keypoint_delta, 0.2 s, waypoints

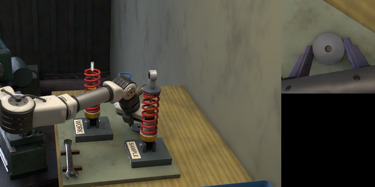R 33 763 1340, 26 87 43, 85 0 -52, 57. Base. Camera 798, 2 43 90, 100 -5 0

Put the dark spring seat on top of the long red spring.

R500496500507500496493500504 B500500500
